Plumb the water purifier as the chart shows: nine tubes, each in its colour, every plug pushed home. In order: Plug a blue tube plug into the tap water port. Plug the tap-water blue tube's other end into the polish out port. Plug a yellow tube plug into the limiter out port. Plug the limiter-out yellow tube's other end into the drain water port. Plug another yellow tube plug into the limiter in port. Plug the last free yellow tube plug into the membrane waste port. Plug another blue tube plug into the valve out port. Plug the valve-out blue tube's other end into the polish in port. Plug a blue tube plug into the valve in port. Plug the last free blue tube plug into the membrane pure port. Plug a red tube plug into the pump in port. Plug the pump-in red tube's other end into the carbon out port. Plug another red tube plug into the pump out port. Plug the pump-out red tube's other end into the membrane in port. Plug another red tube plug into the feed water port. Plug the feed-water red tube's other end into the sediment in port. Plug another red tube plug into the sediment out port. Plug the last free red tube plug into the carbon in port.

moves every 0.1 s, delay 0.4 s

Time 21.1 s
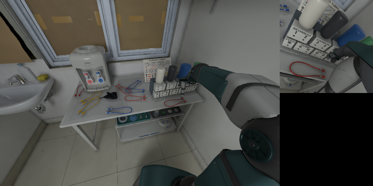C541 R572602374500600500521500598096t515488623i521606624m504606625e551533260

hold
Rm500498500
Ri498500500m500481499
Ri496500500m500456485
Ri495500500m501445462
Rm502460457
Ri498500500m502483469
Rm501496487
Rm500499494
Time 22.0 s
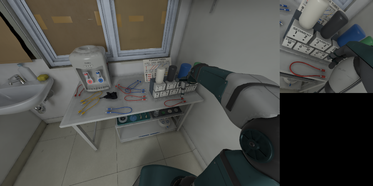C541 R572602374500600500521500598086t515488623i518605624m504572617e551533260

Rt500501500i500499500m500500496
R503504499500502501500t500512501i500489501
R509510498501504501500t500514501i500488501
R515516496501506502500t500514501i500485501
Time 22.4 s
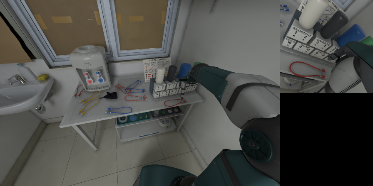C541 R572602374500600500521500598072t515488623i516605624m506544578e551533260

R521522495501509503500t500513500i500486500
R524526494502511503500t500513500i500487500
R525527494502511503500t500513500i500488500
R525526493502511503500t500511500i500488500
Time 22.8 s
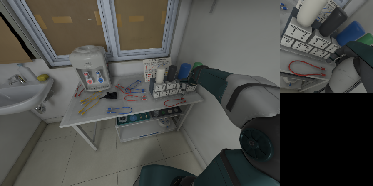C541 R575605374499600501525499597054t515500624i516594625m506544575e552533260

R525526493502511503500t500509500i500488500
R525527493502511503500t500509500i500495500
R525526493502510503500t500501500
R525526493502510503500t501509498i501489497m500500498
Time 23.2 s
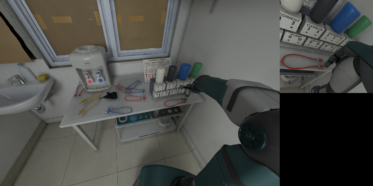C541 R584616371494600504539499592030t515515625i516577625m506544575e553533262

R526526493502511503500t500503500i499498500m500500499
R525527493502511503500t501512498i501490498m500500499
R525527493502510503500t499498501i499504501m500500501
R525526492502510502500t499498501
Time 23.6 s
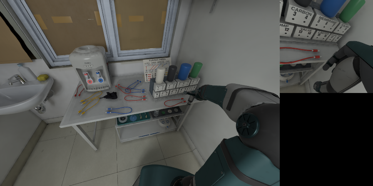C541 R594627369490599508554499584019t515523624i516569625m506544575e556534266

R525526492503510503500
R525526493503510503500
R525527493503510503500
R522524493502509502500
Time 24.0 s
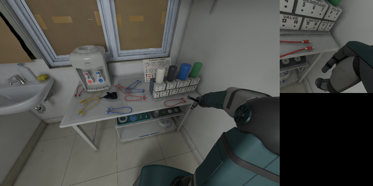C541 R604639366487598512566500575010t516529624i516564625m506544574e560536272

R518518494502507502500
R512511496501505501500
hold
R502500499
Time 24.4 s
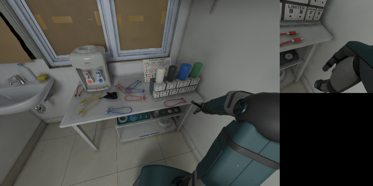C541 R614650364485597519577500564014t515527625i515567625m506544574e567539278

hold
hold
hold
B499500501
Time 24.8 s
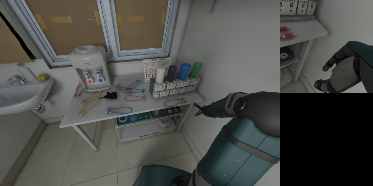C541 R617654363484597521580501560014t515527625i515567625m506544574e570541281

B494500510
B484500525
R499499499 B473499541
R499499499 B464498554
R499500500 B459498563
R499500500 B455497567
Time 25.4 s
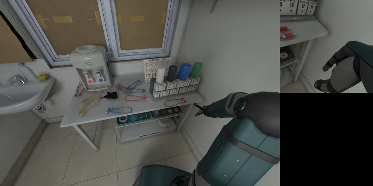C542 R617654362484597520580501560014t515527625i515567625m506544574e570541281

B454497569
B457497565
B462498557
R501501501500500500500 B469498546
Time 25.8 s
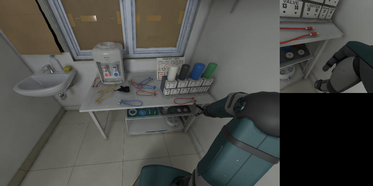C541 R617654363484597520580500560014t515527625i515567625m506544574e570541281

B478499532
B489499516
R501501501 B501500508
B513500513
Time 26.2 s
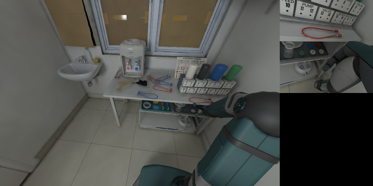C541 R617654363484597521580500560014t515527625i515567625m506544574e570541281

B525500526
B535501539
B544502551
R499500501 B553503559
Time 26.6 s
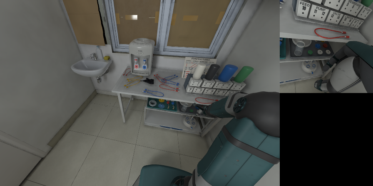C541 R617654363484597521580500560014t515527625i515567625m506544574e570541282

B559503565
B564504569
B566504572
B566504572
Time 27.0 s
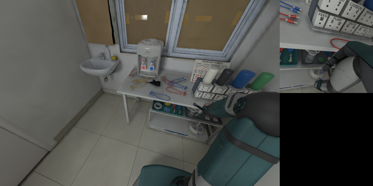C541 R617654363484597521580500560014t515527625i515567625m506544574e570541282

B565504571
B562504568
B556504561
B548503552
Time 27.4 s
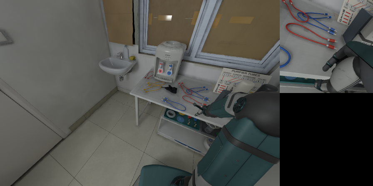C541 R617654363484597521580500560014t515527625i515567625m506544574e570541281

B539502541
B529501530
R500499499 B518501518
B507501507
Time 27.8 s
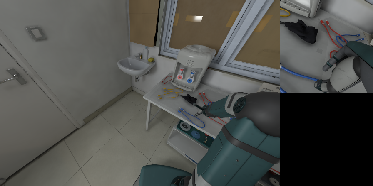C542 R617654363484597521580500560014t515527625i515567625m506544574e570541281

R501499498
hold
hold
R499501500
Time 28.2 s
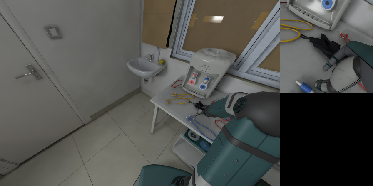C542 R617654363484597520580500560014t515527625i515567625m506544574e570541281

R496505499501501501500
R492511498502501501500
R489517498502501501500
R488520498503502502500
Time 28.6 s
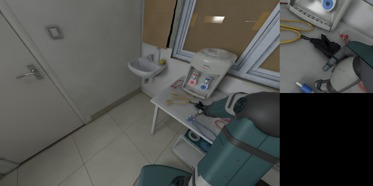C542 R618654362484597521580500560014t515527625i515567625m506544574e570541281

R490521498
R494518499
R498514500
R499510500
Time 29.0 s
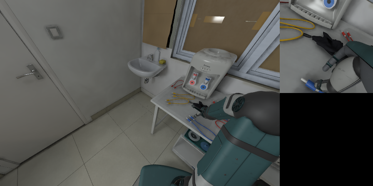C541 R615658362484596523581500559014t515527625i515567625m506544574e571542283

R500506500
Rt500507499i500496500
Rt500506500
Ri500496500
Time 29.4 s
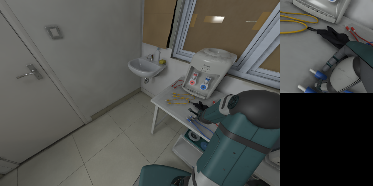C541 R612666362482595525582500558014t515527625i515567625m506544574e573544287

Rt500506500i500496500
Rt500507499i500496500
Rt500508499i500496500
Ri501495500
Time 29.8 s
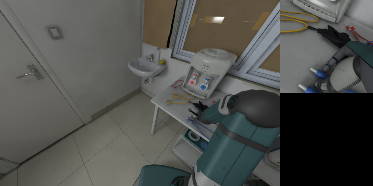C541 R612666362482595525582500558011t515528625i515564625m506544574e573545288

Rt500507499i501495500
Rt500508498i501495499
Rt501520493i502485493m500500497
Rt503530487i505475487
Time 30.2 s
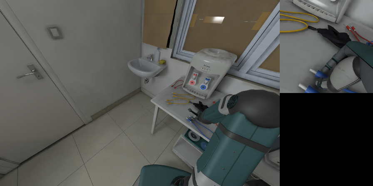C541 R612666362482595525582501558006t516531625i516560625m506544574e573544288

Rt503532486i506473486m500500497
Rm500500497
R501504500t502531486m500500497
Rm500500497
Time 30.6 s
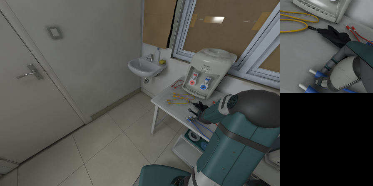C541 R612666362482595525582500558003t516533625i516557625m506544574e573544288

Rm500500497
hold
R502502500m500500497
R503493499500501500500
R505480498m500500497
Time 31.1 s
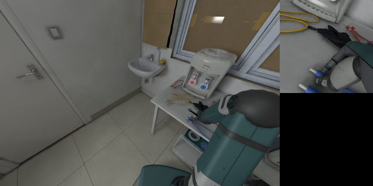C541 R612667362482595525582500558002t517534624i516557625m506544568e573545288

R507464497501502500500t502527488i505475488m500500497
R509455497t501520493i503482493
R510452497500502500500t500514496i502488496m500501498
R510451497500502500500i502487495
R510450496500502500500t501514495
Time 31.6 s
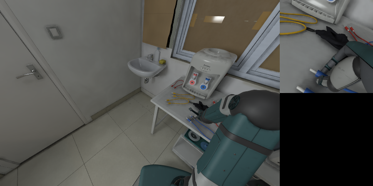C542 R612663361482595525582501557002t516534624i516557625m507544565e572543285

R510450496499502500500t502516494i503485494
R511450496499502500500t501515495i502487495
R512450496500502500500m500500501
R513449495500503500500
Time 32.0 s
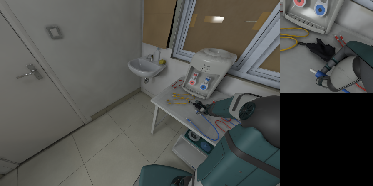C541 R616643360483595527584500554003t515534625i516558625m507545562e565537273

R513448495500503500500
R513448495500503500500
R514448495500503500500
R514448495500503500500
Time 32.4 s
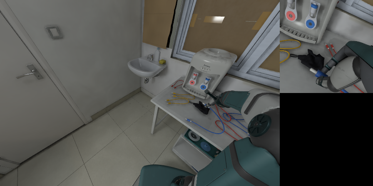C541 R621621358484595527586500551003t515534624i516558625m507545562e559534263

R514448495499502500500
R514448495499502500500
R514448495500503500500t502516495i502485495
R513449495500503500500t502514495i502486495
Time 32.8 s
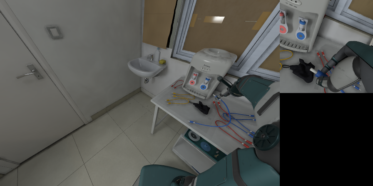C541 R626601356485595528588500548003t515534624i516558625m507545563e555533258

R513449495500503500500t503516495i503485494
R514448495500503500500t503518494i504482493
R513450495500503500500t503521492i504479491
R511459496t503524490i503476489
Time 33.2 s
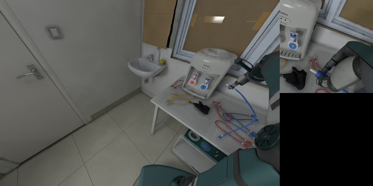C541 R632575354486595528590500544003t515534624i516558625m507545563e556533258

R508470497500501500500t503527489i501473487
R505483499t505525490i501475488
Rt505518494i501482493m500500499
Rt505514496i502487495
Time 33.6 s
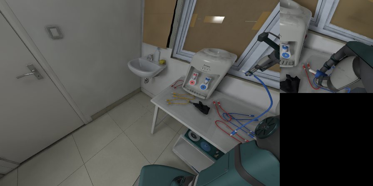C541 R638553352487595528592500539002t516535624i520558625m507545563e561534262

hold
hold
R500500500500500500500
hold
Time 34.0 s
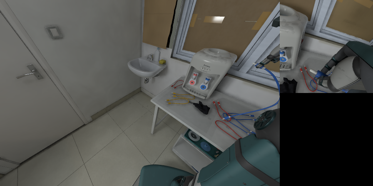C541 R640545351488595528592500538002t515534624i516558625m507545563e564535265

hold
hold
hold
hold
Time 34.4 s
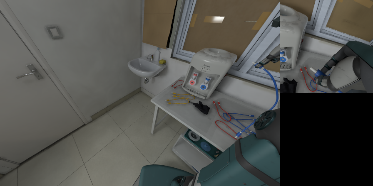C541 R640545351488595528592500538003t517534625i517558625m507545562e564535265

hold
hold
Rt501514495m500500501
hold
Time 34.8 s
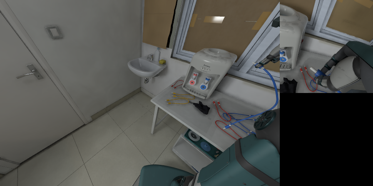C541 R640545351488595528592500538003t517534625i517558625m507545562e564535265

hold
hold
hold
hold
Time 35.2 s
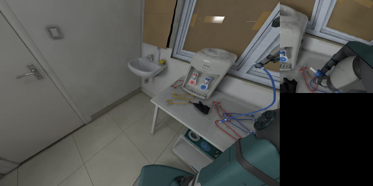C541 R640545351488595528592500538003t517534625i517558625m507545562e564535265

hold
hold
hold
hold
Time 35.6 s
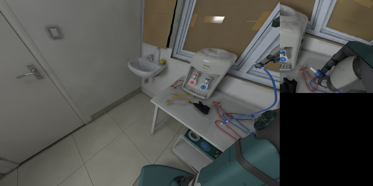C541 R640545351488595528592500538003t517534624i517558625m507545563e564535265

hold
hold
hold
hold
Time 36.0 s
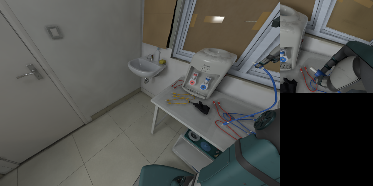C541 R640545351488595528592500538003t517534624i517558625m507545563e564535265

hold
hold
hold
hold
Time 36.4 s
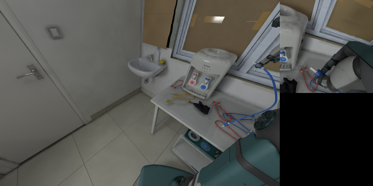C541 R640545351488595528592500538003t517534624i517558625m507545563e564535265

hold
hold
Rt500513496i502486495
hold
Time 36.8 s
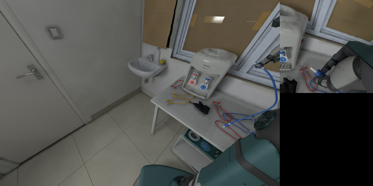C541 R640545351488595528592500538003t517534624i517558625m507545563e564535265

hold
hold
hold
hold
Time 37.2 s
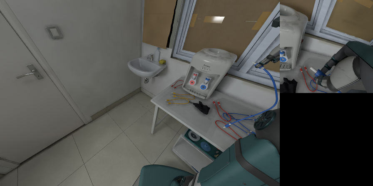C541 R640545351488595528592500538003t517534624i517558625m507545563e564535265

hold
hold
hold
hold
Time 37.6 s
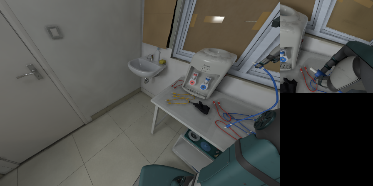C541 R640545351488595528592500538003t516534624i517558625m507545563e564535265

hold
hold
hold
hold
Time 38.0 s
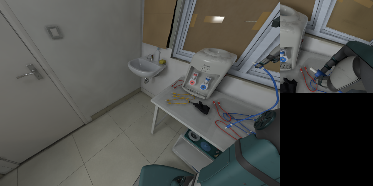C541 R640545351488595528592500538003t516534624i517558625m507545563e564535265

hold
hold
hold
hold
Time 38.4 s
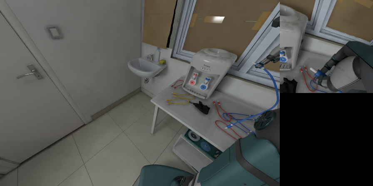C541 R640545351488595528592500538003t516534624i517558625m507545563e564535265

hold
hold
hold
hold
hold
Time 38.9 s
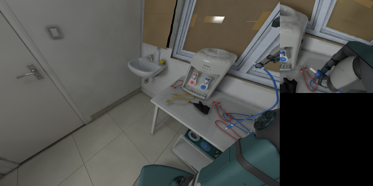C541 R640545351488595528592500538003t516534624i517558625m507545563e564535265

hold
hold
hold
hold
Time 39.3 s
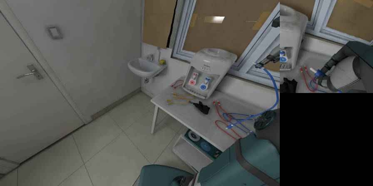C541 R640545351488595528592500538003t516534624i517558625m507545563e564535265

hold
hold
hold
hold
hold
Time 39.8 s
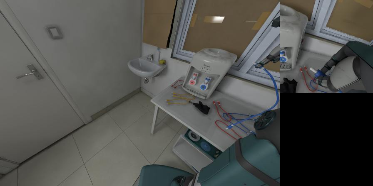C541 R640545351488595528592500538003t516534624i517558625m507545563e564535265

hold
hold
hold
hold
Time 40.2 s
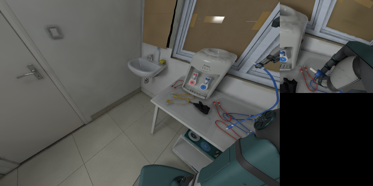C541 R640545351488595528592500538003t516534624i517558625m507545563e564535265

hold
hold
hold
hold
hold
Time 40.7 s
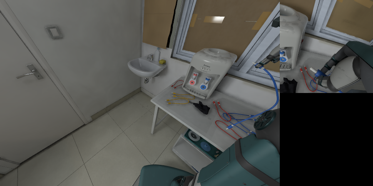C541 R640545351488595528592500538003t516534624i517558625m507545563e564535265

hold
hold
hold
hold
Rt502513496
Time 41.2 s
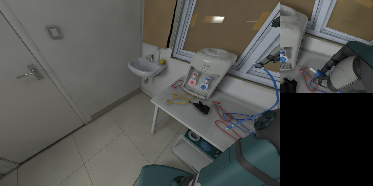C541 R640545351488595528592500538003t516534624i517558625m507545563e564535265

hold
hold
hold
hold
